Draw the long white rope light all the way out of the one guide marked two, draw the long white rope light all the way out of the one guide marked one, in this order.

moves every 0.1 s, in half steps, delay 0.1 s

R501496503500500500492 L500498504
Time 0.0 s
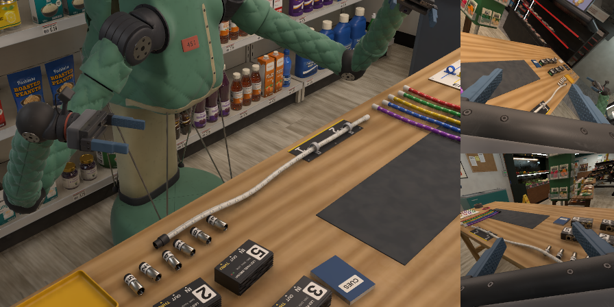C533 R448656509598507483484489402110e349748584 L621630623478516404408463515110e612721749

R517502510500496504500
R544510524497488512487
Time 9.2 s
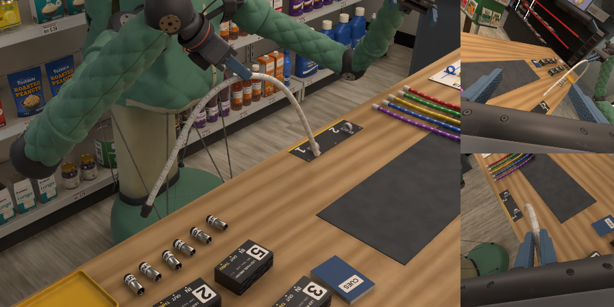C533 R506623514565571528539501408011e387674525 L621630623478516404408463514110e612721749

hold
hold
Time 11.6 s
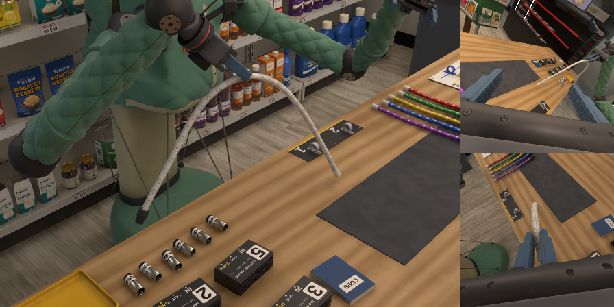C533 R506623514565571528539501408011e386673525 L621630623478516404408463514110e613721749

Re474468505
Re476466505
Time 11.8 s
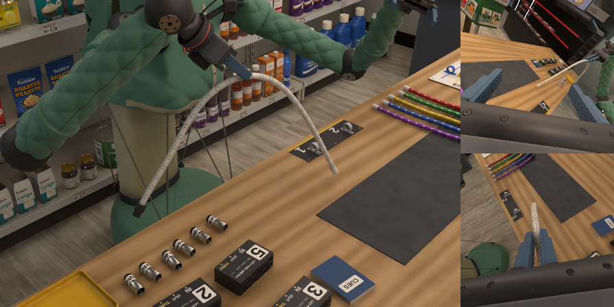C533 R506623514565571528539501408011e380668526 L621630623478516404408463514110e612721749

Re482468503
Re484476504
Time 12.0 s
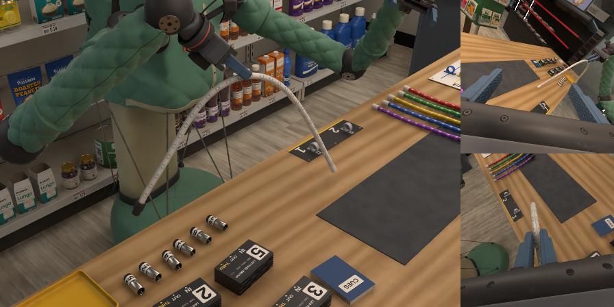C533 R506623514565571528539501408011e378665526 L621630623478516404408463514110e612721749

Re486476504
Re489480503
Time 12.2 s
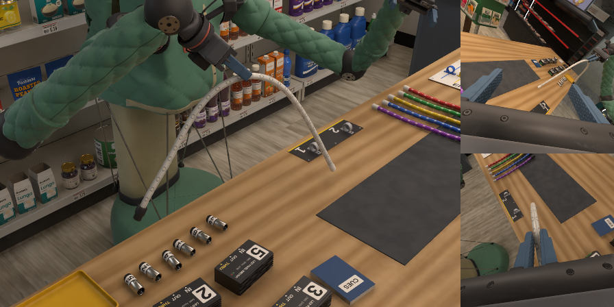C533 R506623514565571528539501408011e374661527 L621630623478516404408463514110e612720749

hold
hold
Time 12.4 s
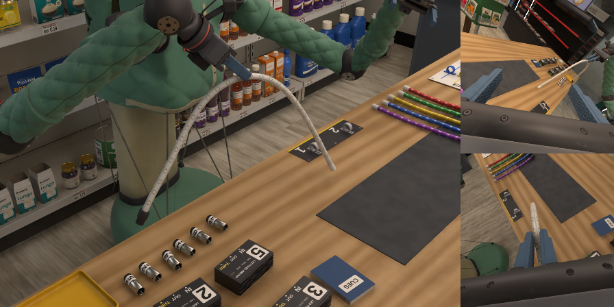C533 R505623514565570528539500408011e373660528 L621630623478516404408463514110e612721749

hold
hold
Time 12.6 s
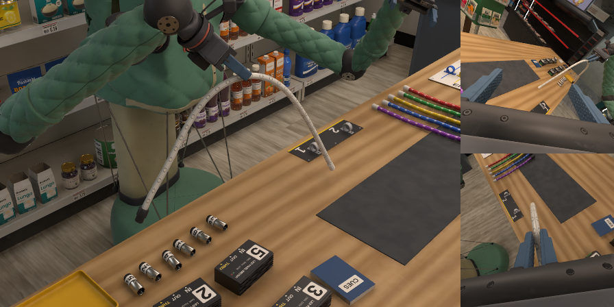C533 R506623514565570528539500408011e373660528 L621630623478516404408463514110e612721749

hold
hold
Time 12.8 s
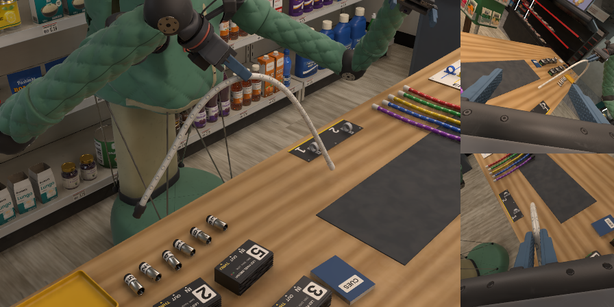C533 R506623514565570528539501408011e373660528 L621630623478516404408463515110e612721749

hold
hold
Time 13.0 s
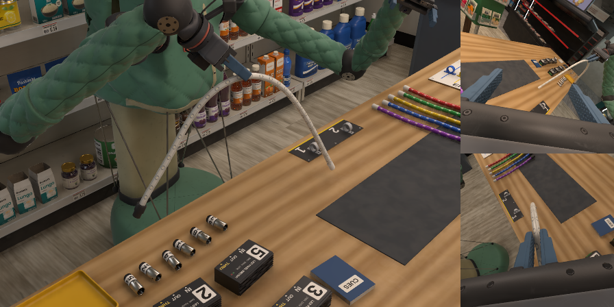C533 R505623514565570528539500408011e373660528 L621630623478516404408463515110e612721749

R522492499498504499500
R546488497498508499500
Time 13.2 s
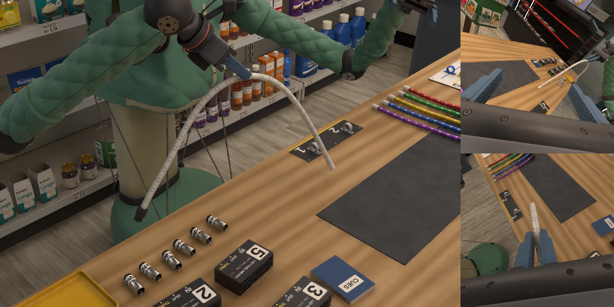C533 R507622514566570527538500408011e375660527 L621630623478516404408463514110e612721749

R569486494500512500500
R583484493501516498500
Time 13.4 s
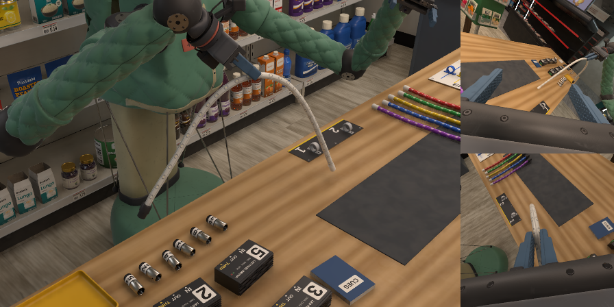C533 R512622513566571525536500407011e378660526 L621630623478516404408463514110e612721749

R594486497499518497500e589502478
R601490501499520497500e590498481
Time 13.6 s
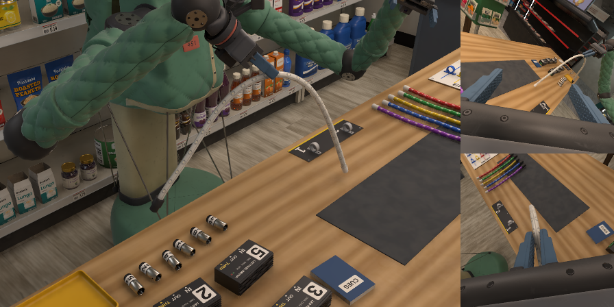C533 R522621512568570522530501405011e387661524 L622630623478516404408463514110e612721749

R602500511499518497500
R601508517499516497500
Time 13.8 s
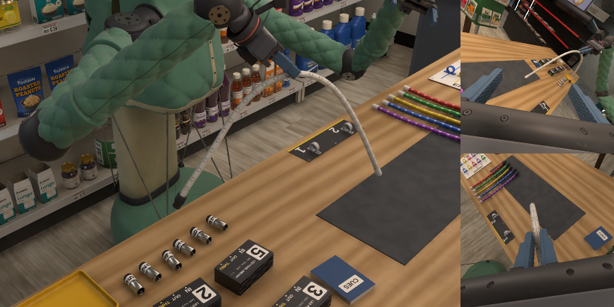C533 R535621512570570516522501402011e400660521 L621630623478516404408463514110e612721749

R599518525499514497500
R596526531498512499500
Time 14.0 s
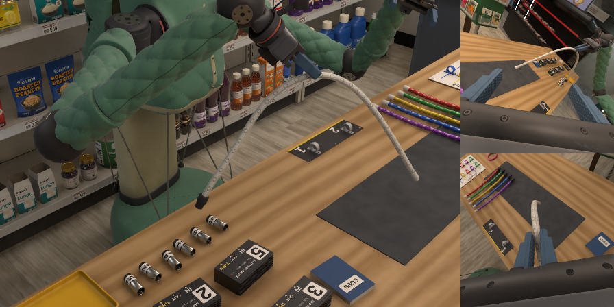C533 R544622514571569514518501402011e404660520 L621630623478516404408463514110e612721749

R591534535498510499500
R584540538498508499500
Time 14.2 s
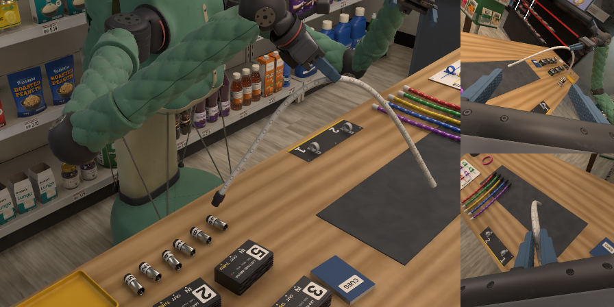C533 R556627518571569510513500401011e415662520 L621630623478516404408463514110e613721749

R582548539
R577554538500504500500
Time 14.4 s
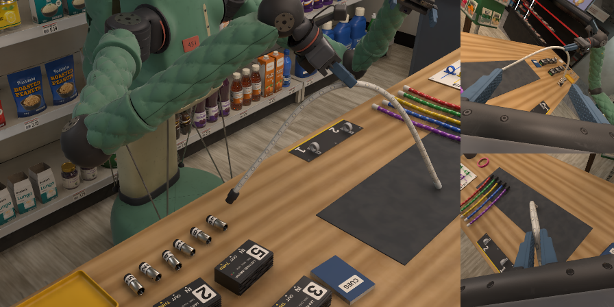C533 R565632521572569508511500401011e421664519 L621630623478516404408463514110e613721749

R572564535500504500500
R565570531500504500500
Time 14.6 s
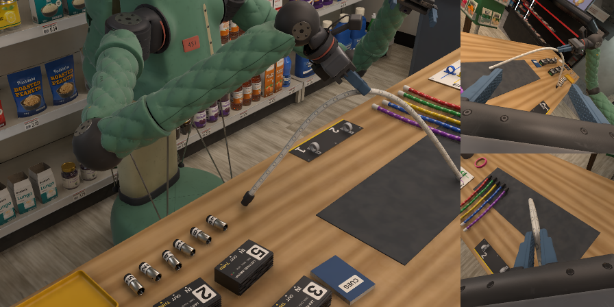C533 R571637524571570507510500401011e424665520 L621630623478516404408463514110e613721749

R560576528
R552580526499502502500e538534506
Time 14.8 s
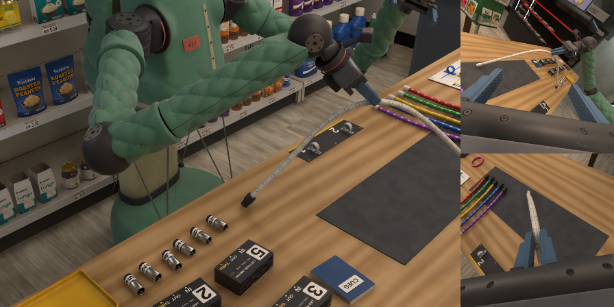C533 R578646527571570507509500400011e428668520 L621630623478516404408463514110e613721749

R547586523498500503500e535534507
R543588518e533536508
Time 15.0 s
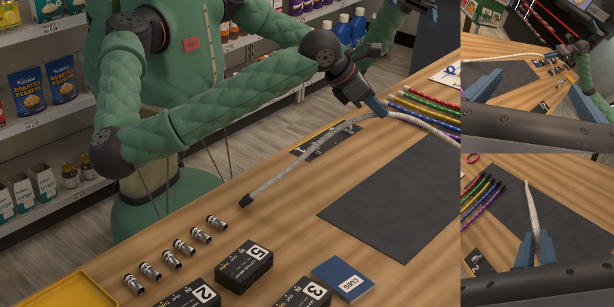C533 R584655529571570506509500400011e432671521 L621630623478516404408463514110e613721749

R536592514501500503500
R531594514501500503500
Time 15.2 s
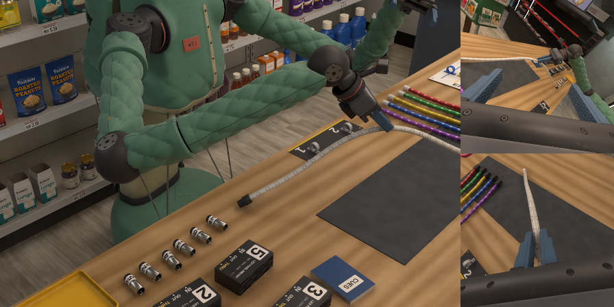C533 R589665531570571506509500400011e434675521 L621630623478516404408463514110e613721749

R527598513500498504500
R519596511
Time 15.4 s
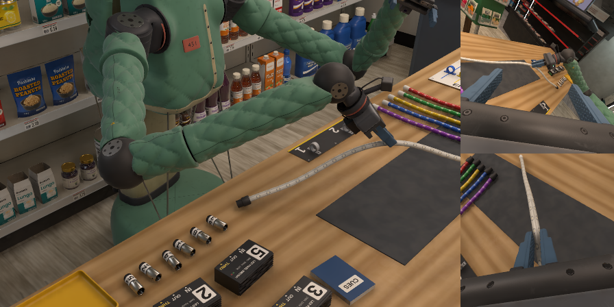C533 R593679532569572507510500400011e436681522 L621630623478516404408463514110e613721749

R513590510499500502500
R509578508499500502500
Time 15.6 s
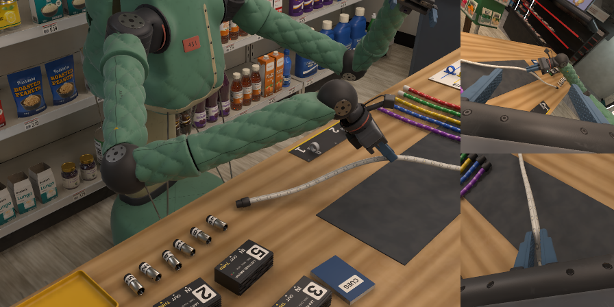C533 R594687533568573507510500400011e436683523 L621630623478516404408463514110e613721749

R508566507
R506552506499500502500
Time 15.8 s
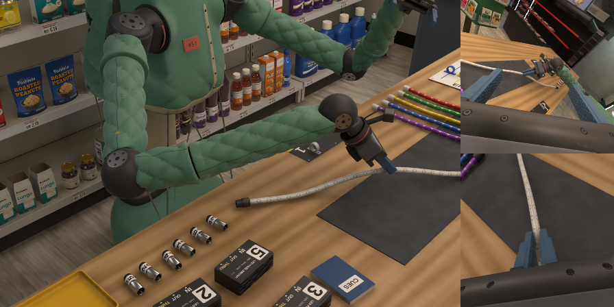C533 R595697534568573507510500400011e436689524 L621630623478516404408463514110e613721749

R503538506
R502522504499502502500
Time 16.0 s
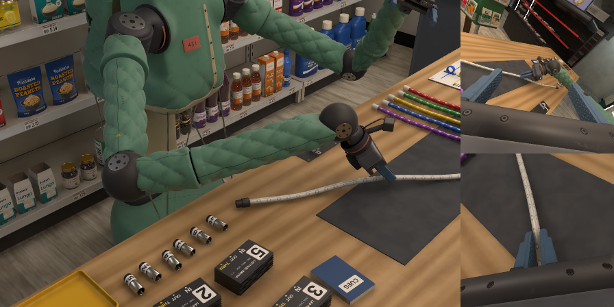C533 R596701534567574507510500400011e436690524 L621630623478516404408463514110e613721749

R501510503
hold
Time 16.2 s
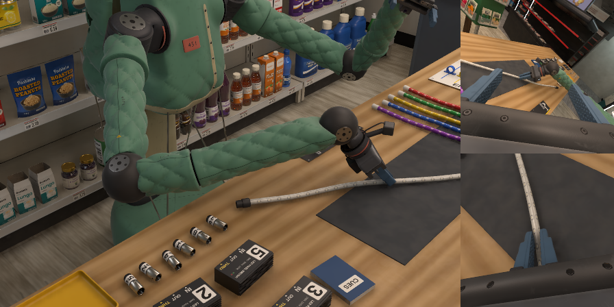C533 R596703534567574506509500400011e436691524 L621630623478516404408463514110e613721749

hold
hold
